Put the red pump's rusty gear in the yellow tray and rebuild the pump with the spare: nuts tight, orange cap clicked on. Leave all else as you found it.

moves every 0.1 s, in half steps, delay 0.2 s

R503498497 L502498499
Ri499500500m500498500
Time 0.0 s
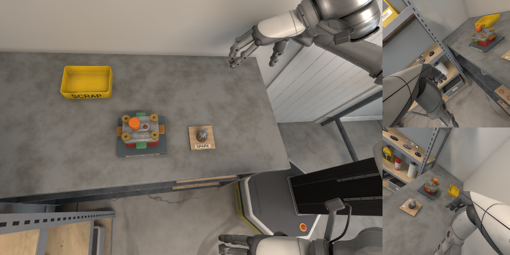C565 R555602346500600500400500495104t509490633i525612635m507613635r489613631e619610402 L547625233500600500600500505104t509510633i525388635m506387635r489387631e605600154

Ri497500500m499479498r500489501
Ri494500500m498453484r499455493
Ri493500499m500441458r499437468
Rm501458454r500446443
Rm502482466r501475449
Rm501496486r501494476
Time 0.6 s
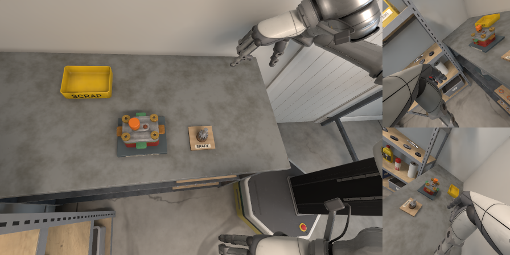C565 R555603346500600500400500495075t509490633i517612634m506551598r488549600e619610402 L547625233500600500600500505104t509510633i525388635m506387635r489387631e605600154

Rm500498493r501499493
Rm500500495r501500497
R499504496 L504502502500504500500
R491520484497502500500r500501498e503496503 L505512509501512502500
R482540470495504497500e505486509 L504524517503520500500
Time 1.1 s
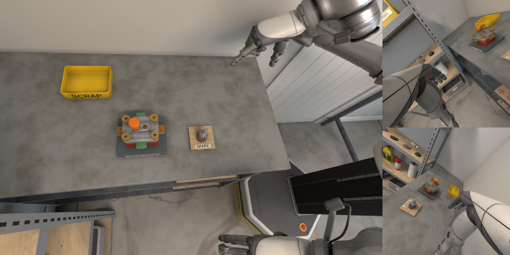C565 R555603346500600500400500495074t509490633i517612634m507547581r490543572e619610402 L547625233500600500600500504104t509510633i525388635m506387635r489387631e605600154

R476558457495504497500e501492504 L506536522503528500500
R475564453493506498500e489512488 L504546517504532502500
R479556455493504498500e485534476 L505552506504532505500
R488540465494502500500e486530478 L505554493505526506500
R496520480 L505548485504520505500
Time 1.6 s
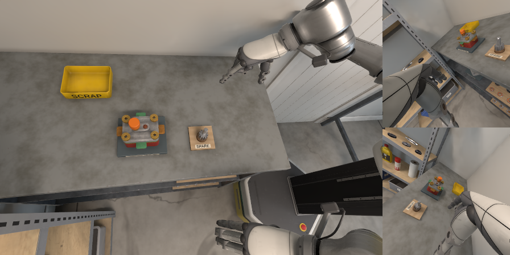C565 R549617336503600495400503499074t509490633i517612634m507547580r489544571e618611401 L547635238499600502598501480104t509510633i525388635m506387635r489387631e609607152

L508536485504512502500
L505516490
hold
hold
hold
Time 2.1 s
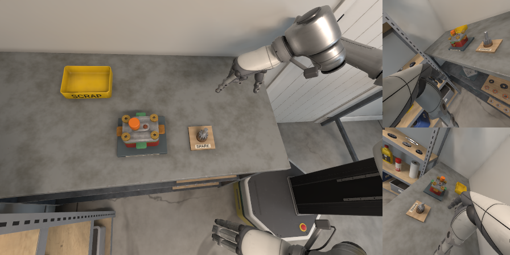C565 R548619334503600494400503499074t509490633i517612634m507547580r489544571e618613400 L548643235497600505596504471104t509510633i525388635m506387635r489387631e614611147

hold
hold
R504496499 L504498499
R504494499
hold
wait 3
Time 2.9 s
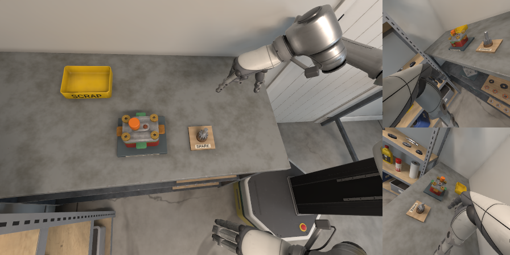C565 R548619333503600494400503499074t509490633i517612634m507547580r489544571e618613400 L548643235498600505596504471104t509510633i525388635m506387635r489387631e614611147

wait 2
L503496500e502536514
Le508580533
Le511604549
Le513606560
L502500499498500501500e512604572
Le513598582
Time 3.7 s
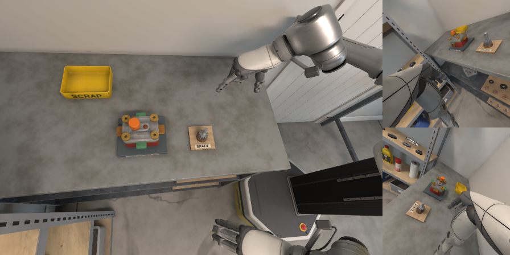C565 R548619333503600494400503499074t509490633i517612634m507547580r489544571e618613400 L548643235498600505596504471104t509510633i525388635m506387635r489387631e616629156

Le512590590
Le512580599
Le511572604
Le510558603
Le507534569
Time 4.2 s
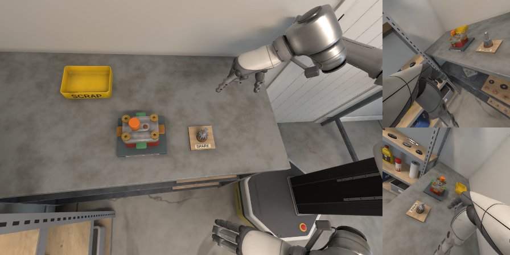C565 R548619334503600494400503499074t509490633i517612634m507547580r489544571e618613400 L548643235497600505596504471104t509510633i525388635m506387635r489387631e620652178

hold
R503498497
hold
hold
hold
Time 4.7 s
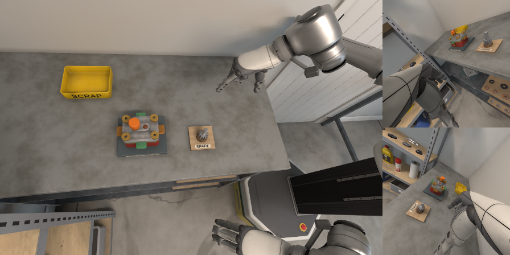C565 R548619334503600494400503499074t509490633i517612634m507547580r489544571e618613400 L548643235497600504596504471104t509510633i525388635m506387635r489387631e621656187

R502492499 L503492500
R503482497e496486495 L502482499e498484501
R503470497e497474497 L503470497e500472500
R503458497e497462497 L503460497e500460500
R504450499e495456497 L504452499e497456500
R502444499e493452495 L502446499e493450501
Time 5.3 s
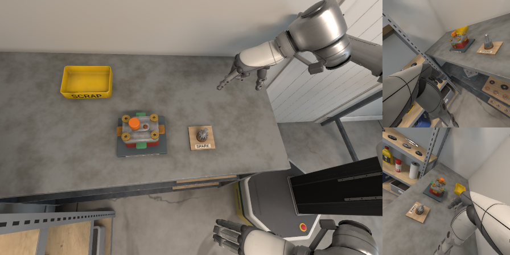C565 R549614333503600494400503499074t509490633i517612634m507547580r489544571e618608400 L548638235497600504596504471104t509510633i525388635m506387635r489387631e620651187

R502450499e495454497 L502450499e496454501
R502454499e497458497 L502454499e498456501
R503456497e497458497 L502456499e500456500
R503454497e497458497 L503454497e500456500
R503454497e497458497 L503454497e500456500
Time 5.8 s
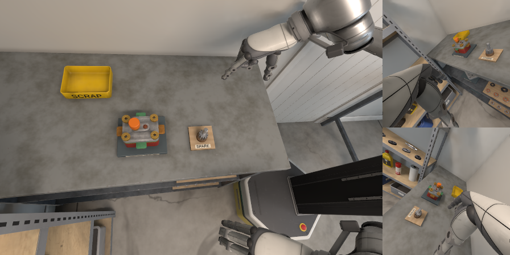C565 R548601334503600494400503499074t509490633i517612634m507547580r489544571e617596399 L548625235497600504596504471104t509510633i525388635m506387635r489387631e620639187

R503452497e497456497 L503454497e500454500
R503452497e497454497 L502452499e500452500
R503452497e497454497 L502454499e500454500
R503454500e497456497 L502454499e500454500
R503454500e497456497 L503454497e500454500
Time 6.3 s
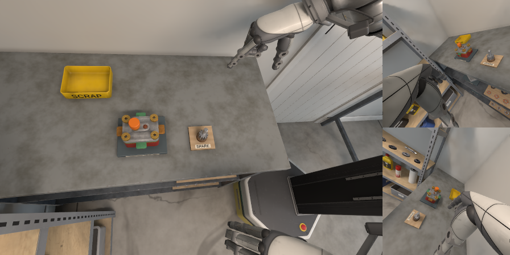C565 R548590333503600494400503499074t509490633i517612634m507547580r489544571e617584399 L548613235497600504596504471104t509510633i525388635m506387635r489387631e620627187

R503452497e497456497 L503452497e499454498
R503454497e497456497 L504456499e500456500
R503454497e497456497 L502454499e498456501
R503454497e497456497 L502454499e498456501
R503454497e496458495 L503456497e499456498
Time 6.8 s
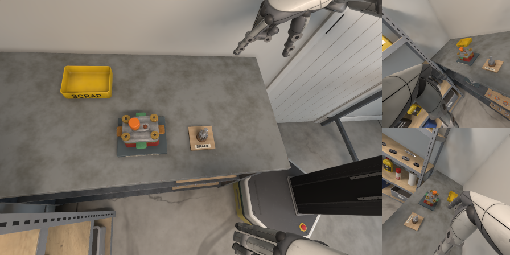C565 R548578334503600494400503499074t509490633i517612634m507547580r489544571e617573400 L548602235497600504596504471104t509510633i525388635m506387635r489387631e620616187

R502458499e497462497 L503460497e502458499
R502466499e500466497 L503466497e506462498
R503478497e502474499 L502478499e506472500
L504490499
R503496497
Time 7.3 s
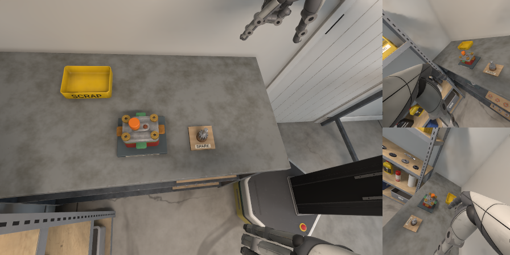C565 R548569334503600494400503499074t509490633i517612634m507547580r489544571e618563400 L548593235497600504596504471104t509510633i525388635m506387635r489387631e621606187

hold
hold
hold
R504496499
B501502497
B503507491
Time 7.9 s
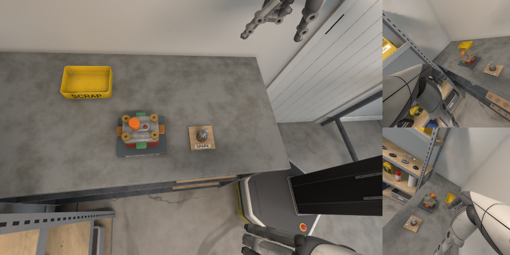C565 R548569334503600494400503499074t509490633i517612634m507547580r489544571e618563400 L548593235497600504596504471104t509510633i525388635m506387635r489387631e621606187

L500498497 B506514483
B510521475
B513527467
B516533459
B519539452
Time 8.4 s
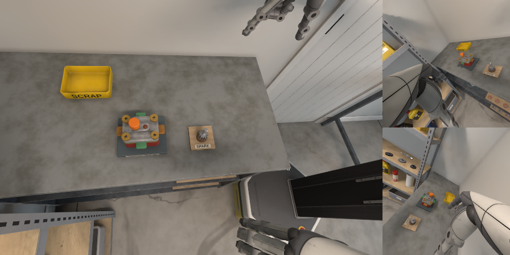C565 R550569336502600494400502504074t509490633i517612634m507547580r489544571e623563397 L544592238497600504594504466104t509510633i525388635m506387635r489387631e612606185

B522544446
B525548440
B527552434
B530557428
B531560425
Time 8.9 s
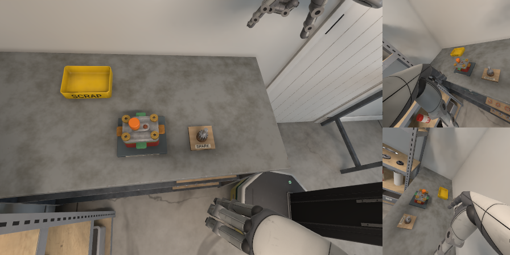C565 R554569341501600493403502523074t509490633i517612634m507547580r489544571e638563387 L529593246498600505586504449104t509510633i525388635m506387635r489387631e585606181

B533562422
B534564418
B536566416
B536568415
B536568414
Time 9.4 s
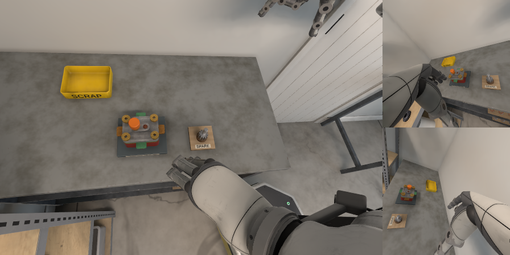C565 R562569348499600493413502549074t509490633i517612634m507547580r489544571e656563368 L512593263500600505568504427104t509510633i525388635m506387635r489387631e547606186

B536567414
B536567415
B535566417
B534564420
B533561423
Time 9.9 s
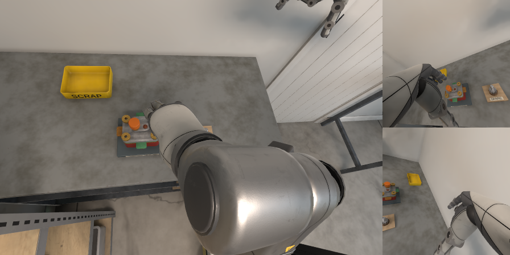C565 R572569352497600494432502573074t509490633i517612634m507547580r489544571e668563343 L499593286501600505543504410104t509510633i525388635m506387635r489387631e509606202

B530557428
B528554431
B526550437
B523545443
B520540450
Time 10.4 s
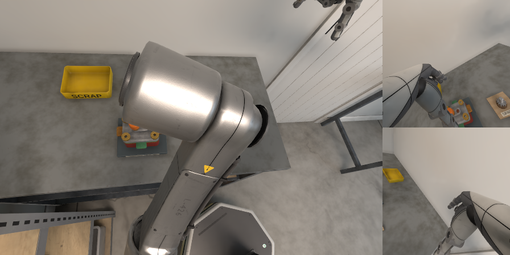C565 R580569353496600495451503587074t509490633i517612634m507547580r489544571e672563324 L493593307503600504520504402104t509510633i525388635m506387635r489387631e487606220

B517535456
B515530463
B511524471
B508517479
B505510487
